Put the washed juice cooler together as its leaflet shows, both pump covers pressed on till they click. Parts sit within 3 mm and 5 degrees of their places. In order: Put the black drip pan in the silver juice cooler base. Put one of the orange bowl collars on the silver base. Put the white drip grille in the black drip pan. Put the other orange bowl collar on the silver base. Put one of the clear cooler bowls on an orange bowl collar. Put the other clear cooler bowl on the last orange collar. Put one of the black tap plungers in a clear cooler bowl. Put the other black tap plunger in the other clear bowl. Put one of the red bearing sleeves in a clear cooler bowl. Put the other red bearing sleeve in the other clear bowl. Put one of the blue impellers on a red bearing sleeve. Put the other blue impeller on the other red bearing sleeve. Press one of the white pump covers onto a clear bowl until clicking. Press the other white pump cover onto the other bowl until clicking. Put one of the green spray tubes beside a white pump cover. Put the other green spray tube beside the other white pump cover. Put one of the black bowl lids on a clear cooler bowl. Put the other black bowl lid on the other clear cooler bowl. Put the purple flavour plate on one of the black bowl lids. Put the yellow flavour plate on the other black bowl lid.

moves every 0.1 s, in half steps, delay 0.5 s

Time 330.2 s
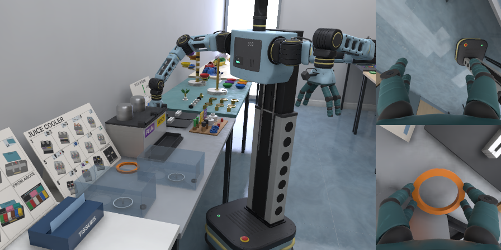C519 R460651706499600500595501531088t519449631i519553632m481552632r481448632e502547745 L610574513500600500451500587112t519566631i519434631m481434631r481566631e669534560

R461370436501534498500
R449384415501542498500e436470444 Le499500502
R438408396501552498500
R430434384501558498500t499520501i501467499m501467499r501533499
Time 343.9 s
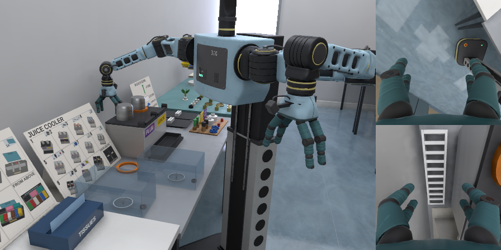C519 R402627664501600500596499472089t519447631i519552631m481552631r481448631e472542669 L562574422500600500451500587112t519566631i519434631m481434631r481566631e620534469

R499576502
R499564502
R500552500
R502532501
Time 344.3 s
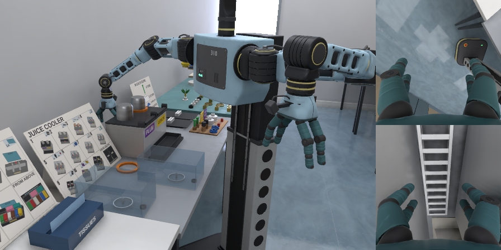C519 R400644665501600499596499472089t519447631i519552631m481552631r481448631e462544663 L561574422500600500451500587112t519566631i519434631m481434631r481566631e620534469

R502516501
hold
Rt500506500i500494500m500494500r500505500
hold
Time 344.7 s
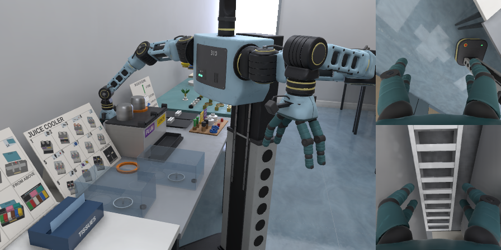C519 R400658665500600500596500471089t519447631i519552631m481552631r481448631e455551655 L561574422500600500451500587112t519566631i519434631m481434631r481566631e620534469

Rt500506500i500494500r500505500
Rt500500501i500494500m500494500r500505500
Rt500499500i500499500m500499500r500505500
Rt500508501i500490501m500491501r500509501
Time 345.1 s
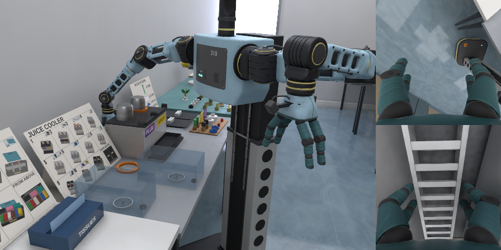C519 R400662665500600500596500471089t519447631i519552631m481552631r481448631e453554652 L561574422500600500451500587112t519566631i519434631m481434631r481566631e620534469

Rt500521499i500471498m500472498r500528498
Rt500532495i500454490m500454490r500545490
Rt500534494i500450486m500450487r500549487
Rt500531494i500452487m500453487r500546488
Rt500528496i500457490m500457491r500542491
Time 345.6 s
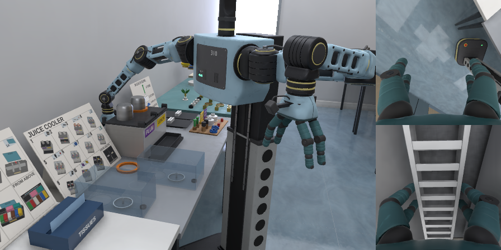C519 R400662665500600500596500471079t519452631i519547631m481547631r481453631e453554652 L561574422500600500451500587112t519566631i519434631m481434631r481566631e620534469

Rt500525497i500460492m500461492r500538493
Rt500523498i500464494m500464494r500535494
Rt500521498i500466495m500467495r500532495
Rt500520499i500468496m500468496r500531496
Ri500469496m500469496r500530496
R502496501t500519499m500470496r500529497
R502482501m500469496
R502462501t500520499i500468496m500468496r500530497
R502430501
R503400499t500521498i500467495r500531496
R503374499i500466495m500467495r500532495
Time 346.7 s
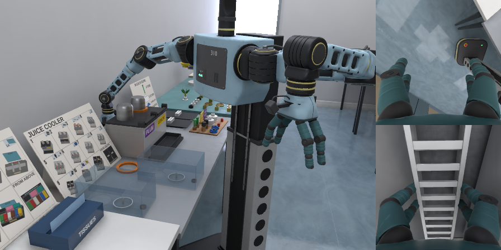C519 R400662665500600500596500471075t519455631i519546631m481546631r481455631e453554652 L561574422500600500451500587112t519566631i519434631m481434631r481566631e620534469

R503358499
R502352501
R502350501i500468496m500468496r500531496
R502350501
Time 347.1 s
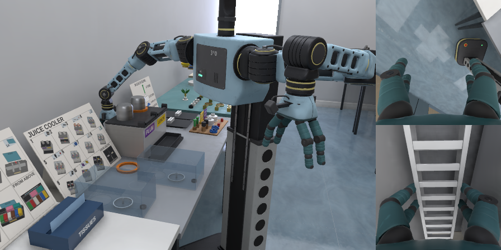C519 R399655665500600500596500471075t519455631i519546631m481546631r481455631e455550656 L561574422500600500451500587112t519566631i519434631m481434631r481566631e620534469

R502350501
R502358501
R502370501t499520499i500469496m500469496r500530496
R502400501
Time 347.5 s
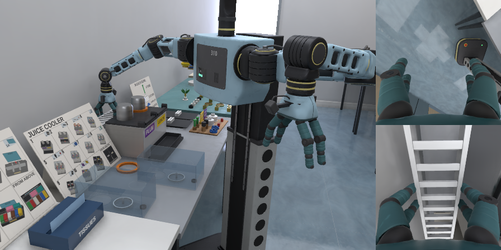C519 R400634665499600500596501471075t519455631i519546631m481546631r481455631e467543667 L561574422500600500451500587112t519566631i519434631m481434631r481566631e620534469

R502428501
R502460501
Ri500467495m500468495r500531496
hold
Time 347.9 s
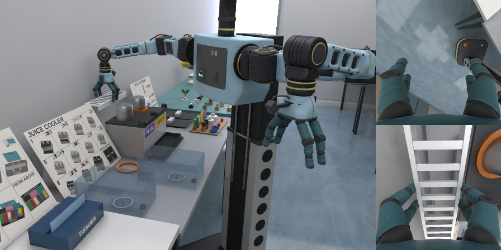C519 R400605665499600500596501471075t519455631i519546631m481546631r481455631e475541671 L561574422500600500451500587112t519566631i519434631m481434631r481566631e620534469

hold
B500501499
B500509493
B499523481
